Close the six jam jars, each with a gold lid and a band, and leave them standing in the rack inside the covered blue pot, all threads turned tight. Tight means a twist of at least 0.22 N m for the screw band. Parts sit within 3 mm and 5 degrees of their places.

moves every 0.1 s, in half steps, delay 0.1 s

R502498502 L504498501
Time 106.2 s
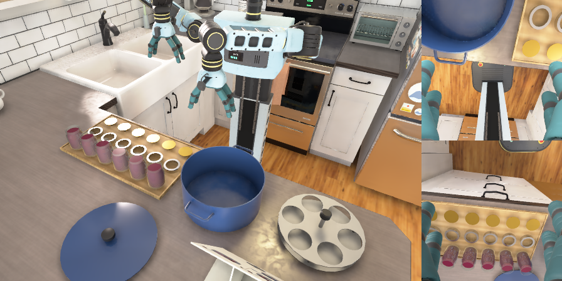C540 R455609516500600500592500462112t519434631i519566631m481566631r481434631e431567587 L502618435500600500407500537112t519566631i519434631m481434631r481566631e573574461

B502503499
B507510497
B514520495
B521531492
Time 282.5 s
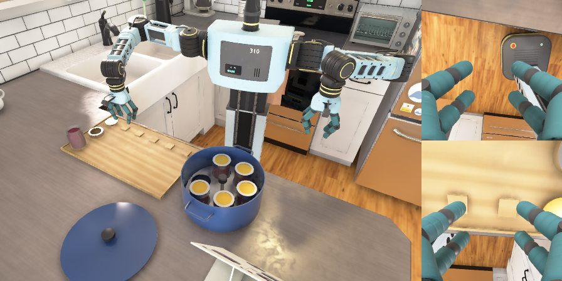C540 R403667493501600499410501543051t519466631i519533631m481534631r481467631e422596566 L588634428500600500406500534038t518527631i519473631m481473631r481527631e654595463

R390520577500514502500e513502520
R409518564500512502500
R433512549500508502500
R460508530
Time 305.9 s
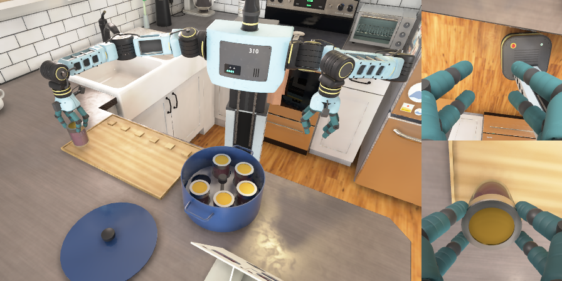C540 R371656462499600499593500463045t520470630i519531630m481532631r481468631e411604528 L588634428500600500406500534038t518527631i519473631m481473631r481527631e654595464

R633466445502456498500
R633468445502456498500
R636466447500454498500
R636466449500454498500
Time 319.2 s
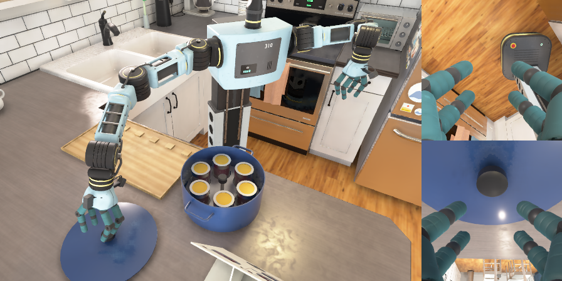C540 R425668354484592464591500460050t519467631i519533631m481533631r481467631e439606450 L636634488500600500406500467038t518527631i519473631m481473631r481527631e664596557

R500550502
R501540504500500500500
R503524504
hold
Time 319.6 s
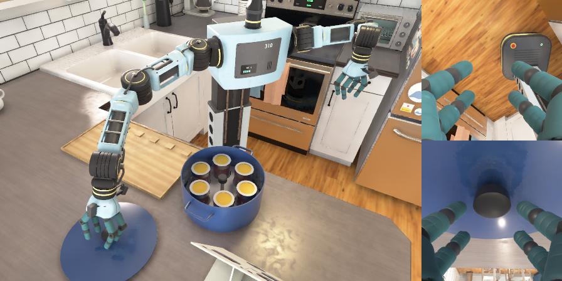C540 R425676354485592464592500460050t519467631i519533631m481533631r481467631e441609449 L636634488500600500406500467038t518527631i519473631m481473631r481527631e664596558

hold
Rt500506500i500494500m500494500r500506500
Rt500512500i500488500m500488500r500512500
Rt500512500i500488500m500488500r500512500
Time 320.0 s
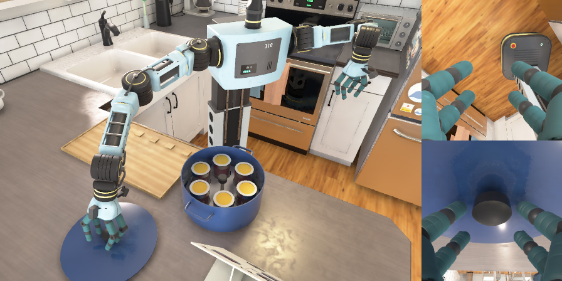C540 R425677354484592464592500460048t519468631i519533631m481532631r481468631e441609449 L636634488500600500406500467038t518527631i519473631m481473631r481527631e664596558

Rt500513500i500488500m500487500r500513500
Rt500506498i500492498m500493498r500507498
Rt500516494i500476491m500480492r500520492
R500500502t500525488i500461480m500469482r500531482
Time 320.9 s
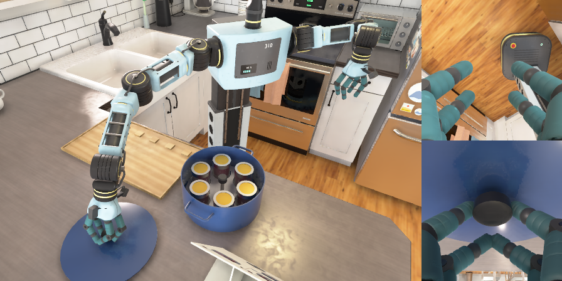C540 R425677354485592464592500461030t519478631i519524631m481505625r481495625e441609449 L636634488500600500406500467038t518527631i519473631m481473631r481527631e664596557

hold
R505496503
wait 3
R505480503
R509460505500498500500
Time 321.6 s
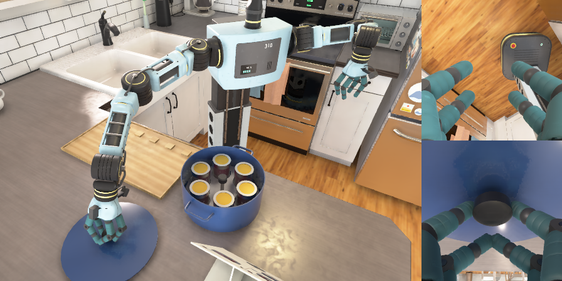C540 R425677354485592464592500460030t519478631i519524631m481505625r481495625e441609449 L636634488500600500406500467038t518527631i519473631m481473631r481527631e664596557

R520436513500496500500
R536418521502490500500
R553400530502486500500
R564392535502482500500
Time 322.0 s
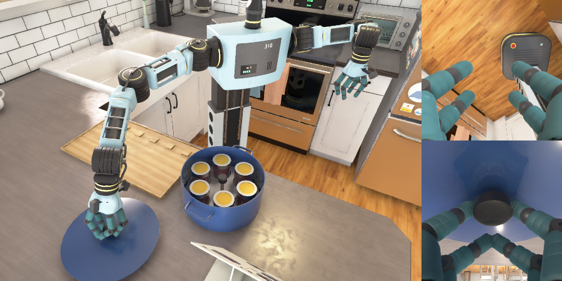C540 R428669355485592464593500462030t519478631i519524631m481505625r481495625e438606452 L636634488500600500406500467038t518527631i519473631m481473631r481527631e664596558

R568390538502482500500
R572390538502480498500
R577396541502480500500
R586406544502480500500
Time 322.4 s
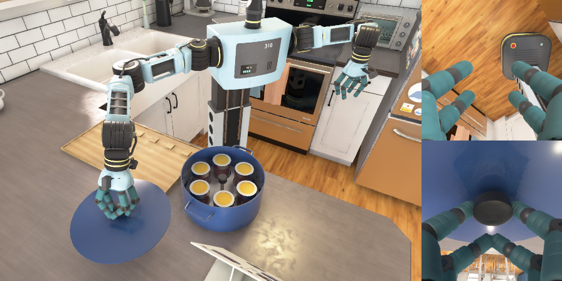C540 R439652361489592463596500472030t519478631i519525632m481505625r481495625e433602457 L636634488500600500406500467038t518527631i519473631m481473631r481527631e664596558

R597432552502480500500
R610460556502480498500
R616480559502480498500
R620490561502478498500
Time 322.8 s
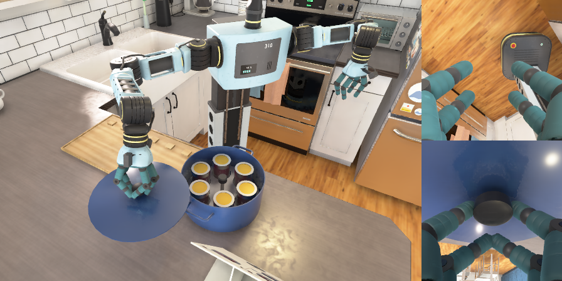C540 R454641368493592462598501483030t519478631i519525632m481505625r481495625e431600460 L636634488500600500406500467038t518527631i519473631m481473631r481527631e664596557

R621494563502478500500
R621494563502478498500
R621496563500480498500t499529487i500455474
R621496563500480498500e515496478 Le500502498
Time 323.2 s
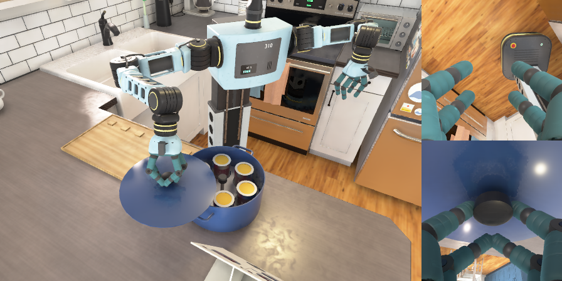C540 R475640378498592462600500495030t519478631i519525632m481505625r481495625e431600460 L636634488500600500406500467038t518527631i519473631m481473631r481527631e664596557

R621496563500480500500e520494473
R619494563500478500500
R618496561500478500500
R612496560500480498500
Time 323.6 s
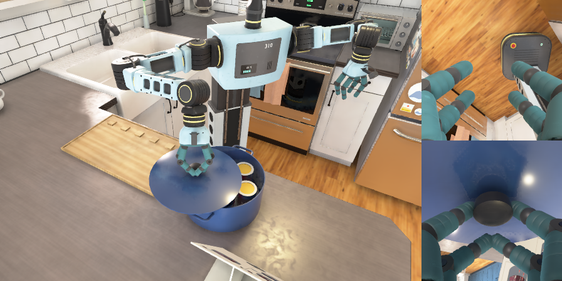C540 R492640386501592461600501505030t518478631i519525632m481505625r481495625e433599456 L636634488500600500406500467038t518527631i519473631m481473631r481527631e664596557

R595496550500484498500
R573496540500488498500
R544496526
hold
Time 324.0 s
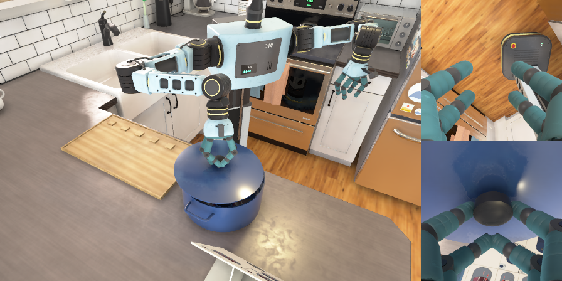C540 R510640395506592461599500515030t518478631i519525632m481505625r481495625e439600450 L636634488500600500406500467038t518527631i519473631m481473631r481527631e664596557

R507496507502498500500
hold
hold
hold
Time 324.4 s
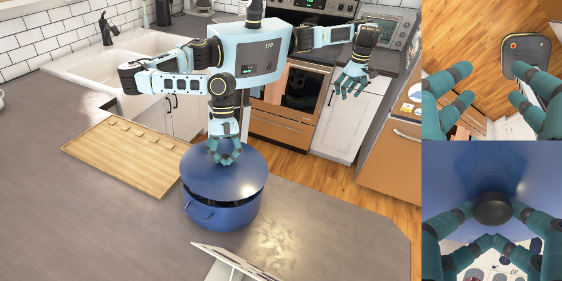C540 R512640396506592461599500516030t518478631i519525632m481505625r481495625e440600449 L636634488500600500406500467038t518527631i519473631m481473631r481527631e664596558

R499510504
R497526505
R497532505
R496530503
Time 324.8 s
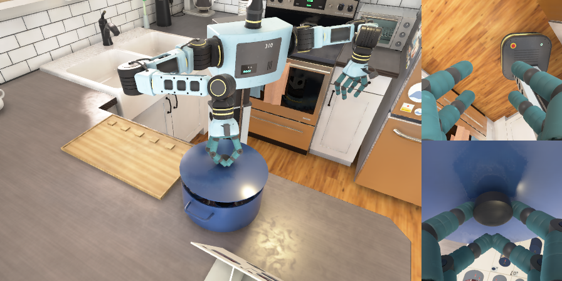C540 R512642396506592462599500516030t518478631i519525632m481505625r481495625e439601450 L636634488500600500406500467038t518527631i519473631m481473631r481527631e664596558

R498524502
R498522502t500523492i500464483m500483490r500517490
R499514504t500508498i500487496m500494497r500506497
Rt500499500i500501500m500501500r500499500
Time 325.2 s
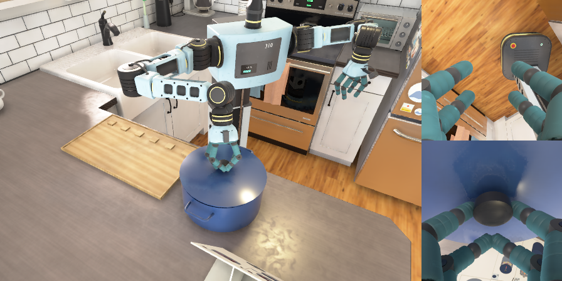C540 R511647396506592462599500516031t518478631i519525632m481505625r481495625e439602450 L636634488500600500406500467038t518527631i519473631m481473631r481527631e664596558

R499500504t500497500i500504500m500503500r500497500
Rt500496500i500505500m500505500r500495500
Rt500487499i500512499m500520503r500480503
Ri500509500m500522505r500478505
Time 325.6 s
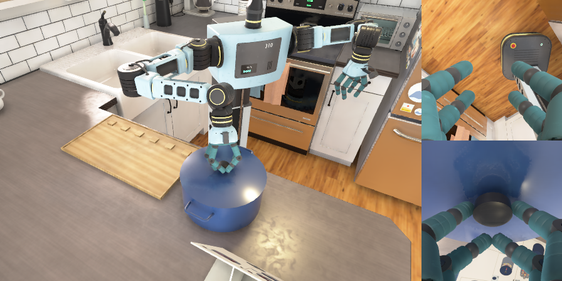C540 R511648396506592462599500516038t518474631i519528632m481508626r481492626e439602450 L636634488500600500406500467038t518527631i519473631m481473631r481527631e664596557

Rt500494499i500504499m500520504r500480504
Rt500500501m500512502r500487502
Rt500502501i500498500m500507501r500493501
Rr500496501
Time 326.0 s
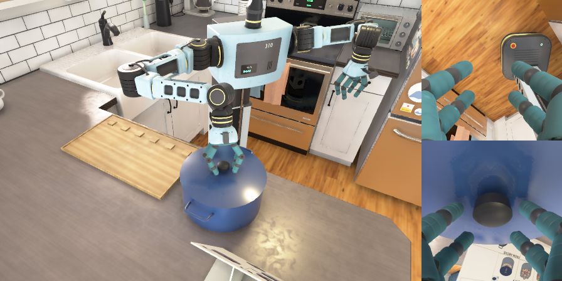C540 R511648396506592462599500516054t518465631i519535631m481531630r481469630e439602450 L636634488500600500406500467038t518527631i519473631m481473631r481527631e664596557

hold
hold
Rm500501500
hold
R498500500
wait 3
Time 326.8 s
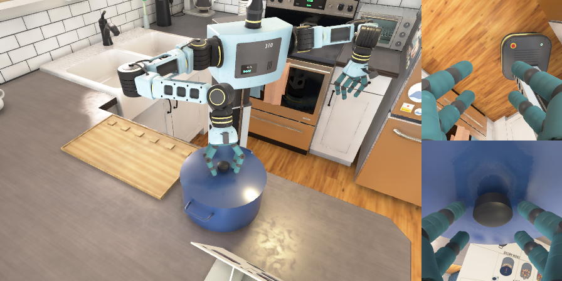C540 R511648396506592462599500516052t518466631i519534631m481534631r481466631e439602450 L636634488500600500406500467038t518527631i519473631m481473631r481527631e664596557

R499482504t500494500i500506500m500506500r500494500
R497464507t500491500i500509500m500509500r500491500
R498436510
R498416512
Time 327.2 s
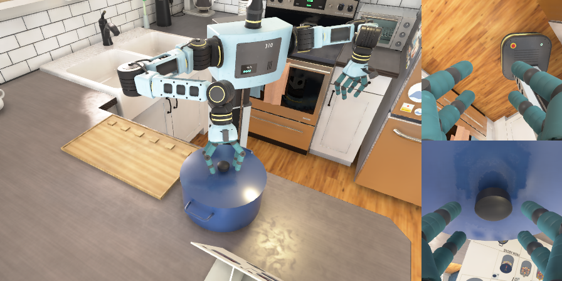C540 R511644396506592462599500516064t518460631i519539631m481539631r481461631e439601450 L636634488500600500406500467038t518527631i519473631m481473631r481527631e664596557

R498402512e504472497
R498400512
R498412510m500501500r500499500
R498430510
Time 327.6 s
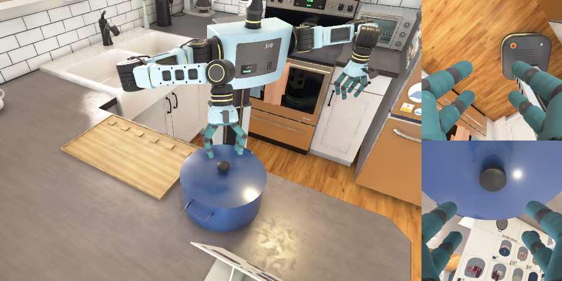C540 R511627398506592462599500516069t518457631i519543631m481542631r481458631e440596449 L636634488500600500406500467038t518527631i519473631m481473631r481527631e664596557

R499456506
R499478504
hold
hold
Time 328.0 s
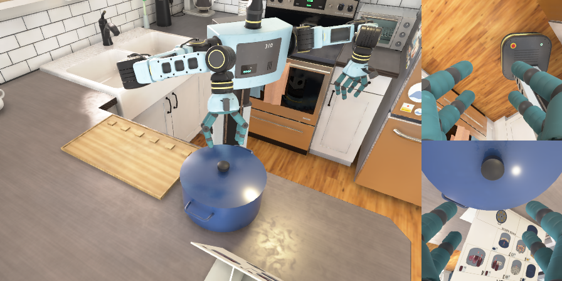C540 R511622399506592462599500516069t518457631i519543631m481543631r481457631e440595449 L636634488500600500406500467038t518527631i519473631m481473631r481527631e664596557

hold
hold
hold
hold
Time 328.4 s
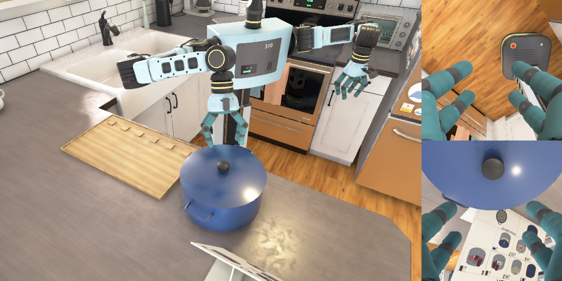C540 R511622399506592462599500516069t518457631i519543631m481543631r481457631e440595449 L636634488500600500406500467038t518527631i519473631m481473631r481527631e664596557

hold
hold
hold
hold
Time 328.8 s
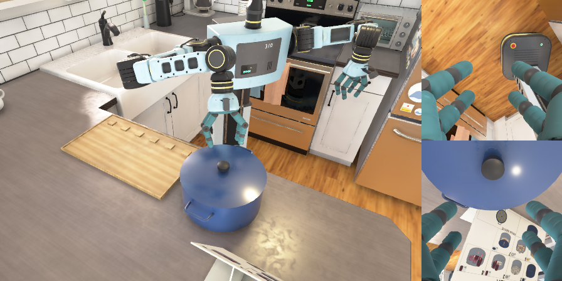C540 R511622399506592462599500516069t518457631i519543631m481543631r481457631e440595449 L636634488500600500406500467038t518527631i519473631m481473631r481527631e664596557

done
